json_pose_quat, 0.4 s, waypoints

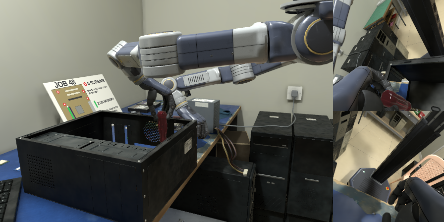R 483 -73 51, 0 0 -100, -100 2 0, 8, tips 18 31 106, 18 64 108, 6 44 74, -10 41 66, -21 39 60. L 516 116 187, -1 -4 -100, 68 73 -4, 24, tips 17 -28 124, 21 -67 125, 4 -66 125, -13 -62 121, -28 -64 109. Base. Camera 33 822 411, 53 -81 -24, -84 -55 -2
{"right": {"position": [0.483, -0.073, 0.051], "rotation": [0.000, -0.699, 0.715, 0.000], "gripper": 0.008, "thumb": [0.018, 0.031, 0.106], "index": [0.018, 0.064, 0.108], "middle": [0.006, 0.044, 0.074], "ring": [-0.010, 0.041, 0.066], "little": [-0.021, 0.039, 0.060]}, "left": {"position": [0.516, 0.116, 0.187], "rotation": [0.003, 0.365, 0.931, -0.020], "gripper": 0.024, "thumb": [0.017, -0.028, 0.124], "index": [0.021, -0.067, 0.125], "middle": [0.004, -0.066, 0.125], "ring": [-0.013, -0.062, 0.121], "little": [-0.028, -0.064, 0.109]}, "base": [0.000, 0.000, 0.000]}

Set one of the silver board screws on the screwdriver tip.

{"right": {"position": [0.483, -0.074, 0.051], "gripper": 0.009, "thumb": [0.018, 0.030, 0.107], "index": [0.018, 0.063, 0.108], "little": [-0.021, 0.039, 0.059]}, "left": {"position": [0.516, 0.115, 0.187], "rotation": [0.010, 0.568, 0.823, -0.008], "gripper": 0.009, "thumb": [0.020, -0.057, 0.113], "index": [0.020, -0.045, 0.117], "middle": [0.005, -0.057, 0.121], "little": [-0.027, -0.064, 0.109]}}
